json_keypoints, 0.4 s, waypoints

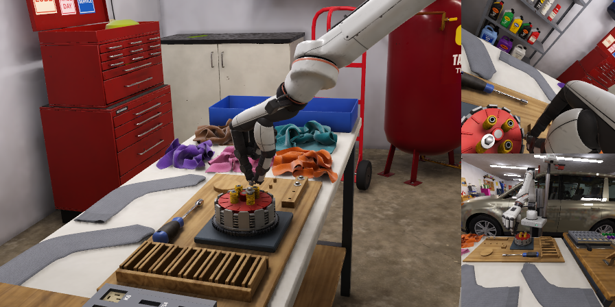R 650 79 117, 8 -6 -100, 100 -6 8, 0, tips 21 54 177, 23 78 179, 9 62 104, -14 57 92, -30 55 83. Base. Camera 11 933 506, 61 -74 -30, -78 -63 -4
{"arm": {"points": [640.6, 86.9, 235.9, 639.8, 80.0, 115.7, 659.7, 78.8, 117.3], "thumb": [21.2, 53.9, 176.7], "index": [22.9, 77.6, 178.7], "middle": [8.9, 61.7, 104.1], "ring": [-13.9, 57.3, 92.2], "little": [-30.4, 55.4, 83.3]}, "base": [0.0, 0.0, 0.000]}

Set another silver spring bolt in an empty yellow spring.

{"arm": {"points": [674.0, 47.4, 227.7, 674.4, 53.2, 107.4, 694.3, 51.4, 109.0], "thumb": [21.4, 55.4, 176.1], "index": [23.0, 76.4, 178.4], "middle": [8.9, 61.8, 103.8], "ring": [-14.0, 57.5, 91.5], "little": [-29.5, 55.4, 82.5]}, "base": [0.0, -0.1, 0.000]}
